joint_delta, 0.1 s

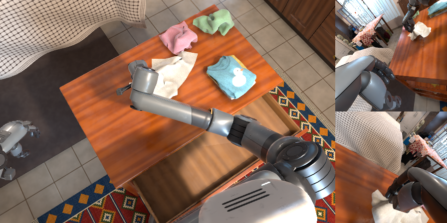R joints 31 13 -38 87 -2 -81 57, 632 -65 887, 0 0 -100, 98 -21 0, 0, tips 15 51 119, 24 54 123, 6 56 124, -13 51 121. L joints 29 95 -34 113 107 -46 -22, 542 340 1017, 1 0 -100, -72 70 -1, 40, tips 17 -19 123, 26 -75 125, 6 -75 125, -15 -76 121. Torso joints 693. Base. Camera 143 74 1834, 32 -17 -93, -50 -87 -1

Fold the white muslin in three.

R518506467494514496534500t506519490i499485493m500491496r500500500 L500500500500499500500501t500500500i500500500m500500500r500500500
